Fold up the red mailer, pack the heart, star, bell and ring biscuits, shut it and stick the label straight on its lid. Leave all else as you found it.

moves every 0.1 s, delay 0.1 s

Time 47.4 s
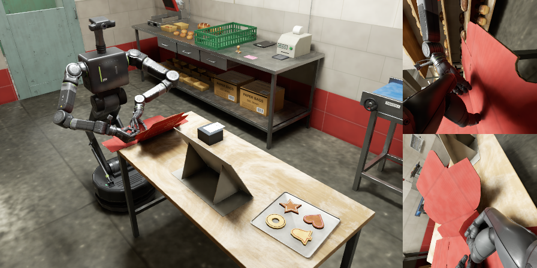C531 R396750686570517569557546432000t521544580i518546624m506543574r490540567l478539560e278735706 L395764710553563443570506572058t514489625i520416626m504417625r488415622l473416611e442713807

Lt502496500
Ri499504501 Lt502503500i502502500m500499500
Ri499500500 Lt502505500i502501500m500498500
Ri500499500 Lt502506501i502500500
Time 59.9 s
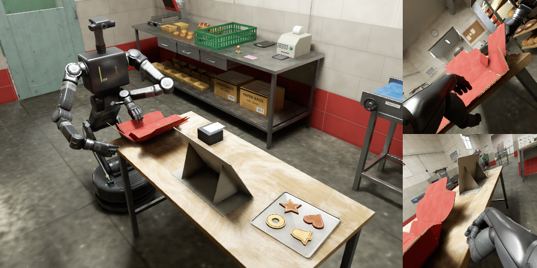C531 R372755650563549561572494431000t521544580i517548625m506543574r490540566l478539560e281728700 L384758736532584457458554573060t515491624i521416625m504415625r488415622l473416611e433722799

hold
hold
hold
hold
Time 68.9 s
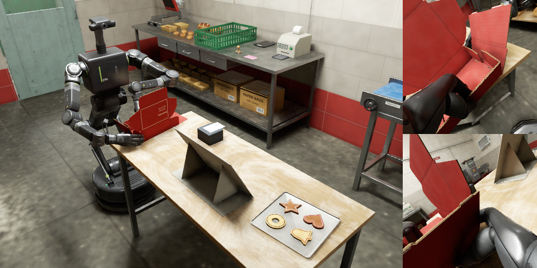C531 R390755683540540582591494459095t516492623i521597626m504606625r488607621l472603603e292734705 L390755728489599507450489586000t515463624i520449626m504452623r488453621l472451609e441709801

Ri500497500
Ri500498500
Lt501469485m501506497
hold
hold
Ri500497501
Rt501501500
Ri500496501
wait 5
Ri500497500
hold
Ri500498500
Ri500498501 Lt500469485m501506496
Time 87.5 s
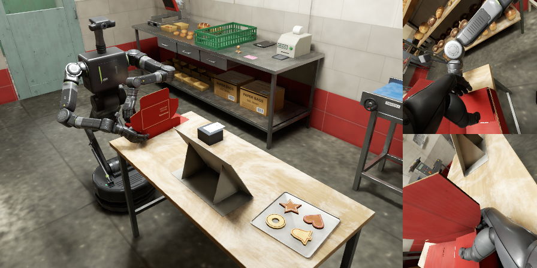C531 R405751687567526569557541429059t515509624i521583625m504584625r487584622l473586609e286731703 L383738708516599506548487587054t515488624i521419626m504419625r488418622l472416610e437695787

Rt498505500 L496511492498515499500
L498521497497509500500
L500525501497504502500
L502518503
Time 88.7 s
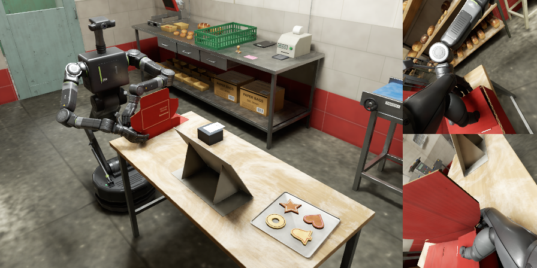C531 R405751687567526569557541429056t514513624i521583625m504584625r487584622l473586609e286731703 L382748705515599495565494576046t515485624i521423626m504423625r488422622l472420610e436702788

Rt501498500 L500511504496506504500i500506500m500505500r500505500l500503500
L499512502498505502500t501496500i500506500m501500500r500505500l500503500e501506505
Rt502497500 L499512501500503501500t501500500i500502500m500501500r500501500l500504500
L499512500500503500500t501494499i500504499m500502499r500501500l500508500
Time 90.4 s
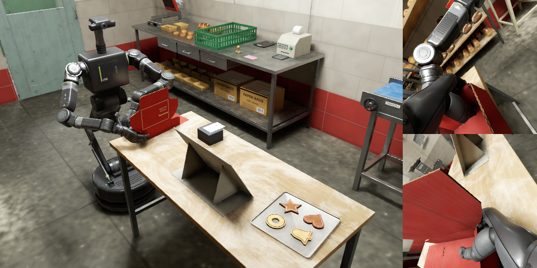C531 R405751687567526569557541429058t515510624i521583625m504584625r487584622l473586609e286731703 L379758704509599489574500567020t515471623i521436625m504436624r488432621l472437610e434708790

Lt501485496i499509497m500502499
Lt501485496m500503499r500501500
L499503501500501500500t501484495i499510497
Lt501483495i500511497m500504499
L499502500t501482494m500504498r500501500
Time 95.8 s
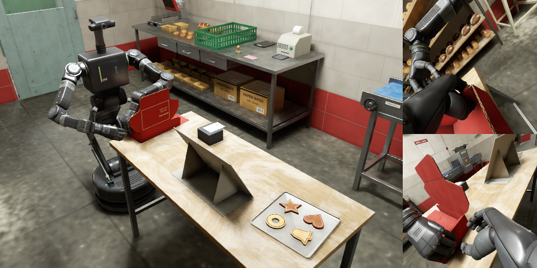C531 R373741675532555577591506458039t515520624i521574625m504574625r487575622l472577609e277722697 L378758703509599489577500564003t515461622i521443625m505443624r487443620l473444610e433709789

R495492509487486495500
R495492509486487495500
R495492510486486495500 Lt502477490m500510495r501503499
R496492510486486495500
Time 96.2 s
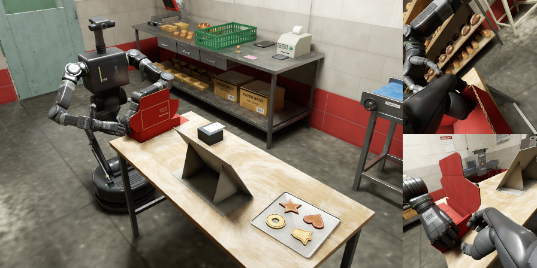C531 R370738678521569570597491479039t515520624i521574625m504574625r487575622l472577609e277721696 L378758703509599489577500564003t515462622i521443625m505443624r488443620l473444610e433709789

R498493509487486495500
R502495508487486495500
R506497507486486495500
R508499506486486495500
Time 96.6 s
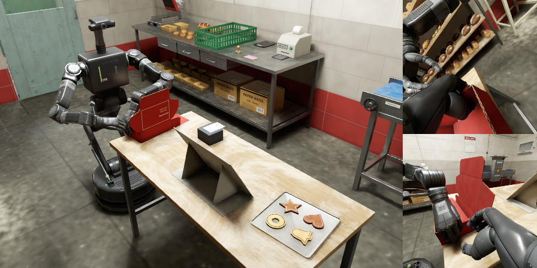C531 R370737681514578561599483499039t515520624i521574625m504574625r487575622l472577609e279720696 L378758703509599489577500564003t515462622i521443625m504443624r488444620l473444610e433709789

R509499506486486495500
R509499506486487495500
R509499506486487495500
R509500507487486495500
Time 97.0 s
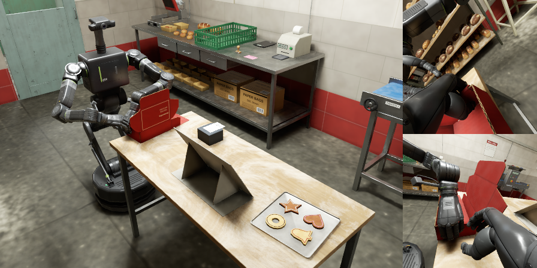C531 R373737682510588546595478521039t515520624i521574625m504574625r487575622l472577609e284719695 L378758703509599489577500564003t515462622i521443625m504443624r488444620l473444610e433709789

R510499507487486495500
R509500506486486495500
R509500506486486495500
R509500506486486495500
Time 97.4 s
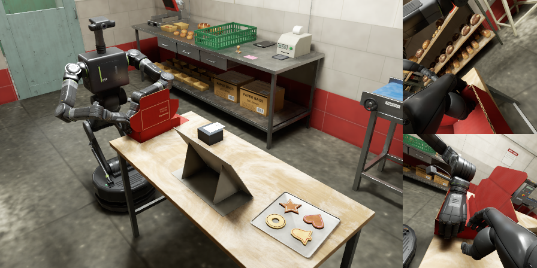C531 R377738683509595531587477544039t515520624i521574625m504574625r487575622l472577609e289718694 L378758703509599489577500564003t515462622i521443625m504443624r488444620l473444610e433709789

R509500506486487495500
R510503508488488495500e507496499
R513510509490490496500
R512512509494494498500
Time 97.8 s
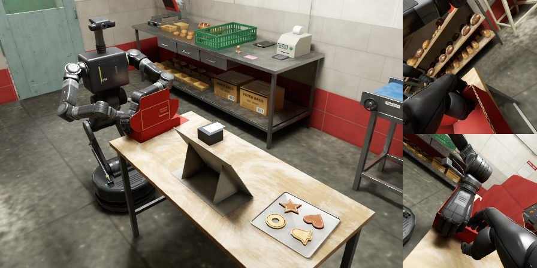C531 R382740685512598514574482564039t515520624i521574625m504574625r487575622l472577609e294716694 L378758703509599489577500564003t515462622i521443625m504444624r488444620l473444610e433709789

R507508506497497499500
R502502502
hold
hold
Lt502481493i499515494m500508496
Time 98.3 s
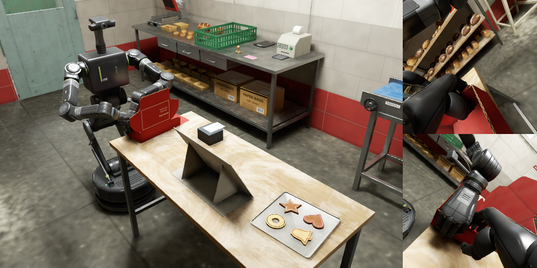C531 R383743687513598512572483567039t515520624i521574625m504574625r487575622l472577609e295717695 L378758703509599489577500564003t515462622i521443625m504444624r488444620l473444610e433709789

R501499501 Lt501493498i499506498m500503498r500501500
Lt500501500i500499500m500499500r500499500
R502500502 Li500499500l500498500
Lt500502500i500498500m500498500r500498500l500497500
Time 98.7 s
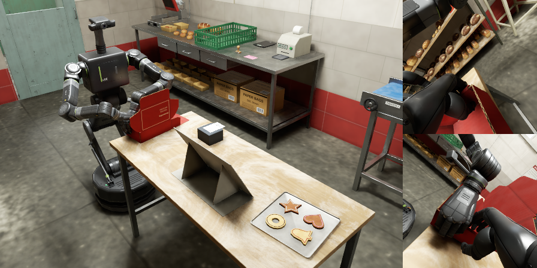C531 R384743687513598512573483567039t515520624i521574625m504574625r487575622l472577609e295717695 L378758703509599489577500564006t515463623i521442625m504442624r488443620l473444610e433709789

Lt500502500i500498500m500498500r500497500l500497500
R501499501500499500500 Lt500505500i500495500m500495500r500494500l500494500
Lt500507501i500493500m500493501r500494501l500493500
Li500495500m500495501r500495501l501493500
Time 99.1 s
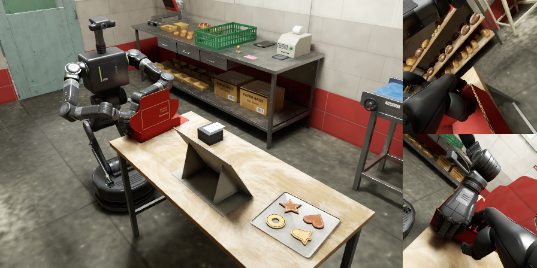C531 R384743687513598512572482567039t515520624i521574625m504574625r487575622l472577609e296717695 L378759703509599489577500564017t514469623i522436625m504437624r488437620l473437610e433709789

Lm500497501r500497501l500494500
Lt501502501
Lr499499500
hold
Lr500499500
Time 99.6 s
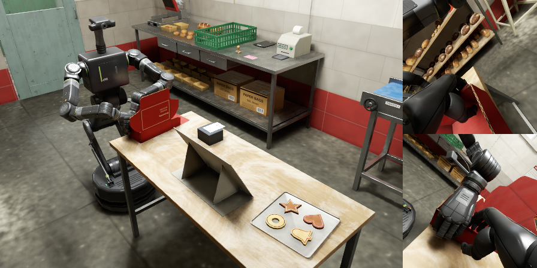C531 R384743687513598512572482567039t515520624i521574625m504574625r487575622l472577609e296717695 L378759703509599489577500564024t515473624i521434625m504434625r488434621l473431610e433709789

hold
L499498501
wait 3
R500505501
R499511501
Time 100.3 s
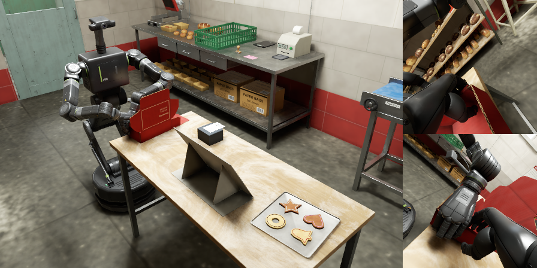C531 R384743687513598512572482567039t515520624i521574625m504574625r487575622l472577609e296717695 L378759703509599489577500564024t515473624i521434625m504434625r488433621l473431610e433709789

R499513501
R498513500
R498517499 L500500501
R497520499m500500502
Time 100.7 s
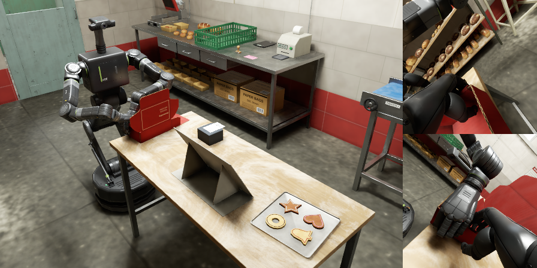C531 R384745687515598512572481567039t515520624i521574625m504574624r487575622l472577609e296718695 L378759703509599489577500564024t515473624i521434625m504434625r488433621l473431610e433709789

R497520499
Rm500500503
Rm500499504
Ri501499501
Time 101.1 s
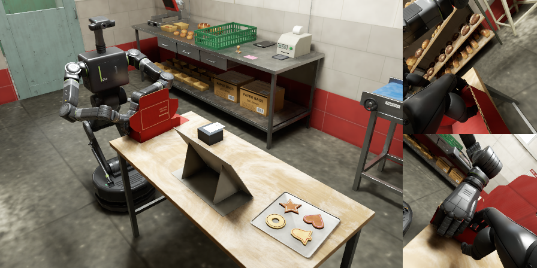C531 R384746686517598513571479567040t515520624i521575625m504576623r487575622l472577609e295719696 L378759703509599489577500564024t515473624i521434625m504434625r488433621l473431610e433709789

hold
Rm499499505
Ri500499500
R498516500m499498505 Lt500505500i500495500m500495500r500495500l500495500
R499513500
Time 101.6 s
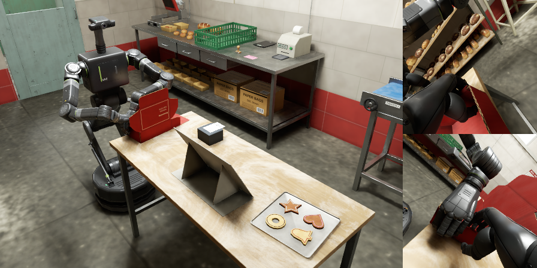C531 R384745686517598513571478567040t515520624i521575626m504575624r487575622l472577609e295719696 L378759703509599489577500564024t515473624i521434625m504434625r488433621l473431610e433709789

R500509501 Lm500496500
R500506502
R500505502 L500487501
R500505501m500501502 L498465503
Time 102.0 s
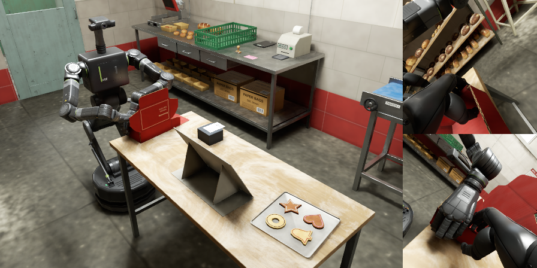C531 R384745687516598513571480567039t515520624i521574626m504573627r487575622l472577609e296719696 L378759703509599489577500564034t515477624i522429625m504429625r488428621l473426610e433709789

L500451506500499501500
R499506501m500502501 L504453509501496503500e512477504
Rm500503501 L511466514502491506500
L518481518502487508500
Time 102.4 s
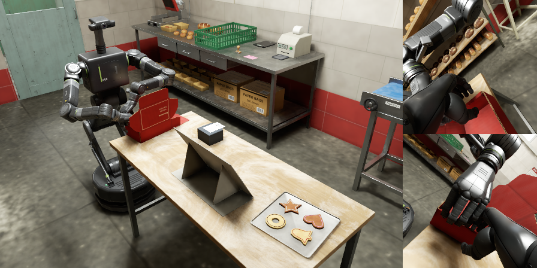C531 R384745687515598512572481567039t515520624i521574626m504573627r487575622l472577609e296718695 L379741706507599490574502567034t515477624i522429625m504429625r488428621l473426610e436702789

Rm500503501 L523490521502485510500
L525494521502484511500
R501497504499501503500m499503501 L524495521502484511500
R504482507499503503500m499503501 L524495522503483511500
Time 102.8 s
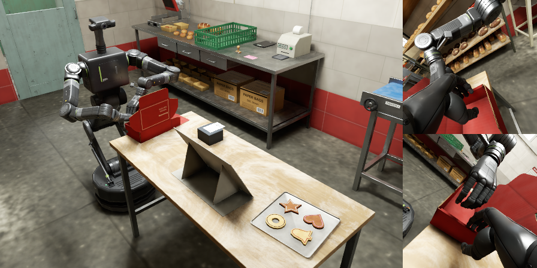C531 R384745687514598512572482567039t515520624i521574626m504574626r487575622l472577609e296718695 L388737715493600493555510583034t515477624i522429625m504429625r488428621l473426610e445702804

R511474516498506504500 L524494523503483511500
R519481527496510505500m500499499 L524494523502484511500
R525493536496513506500 L523494522502484511500
R527497537496514506500m501499499 L523494522503484511500e509497535
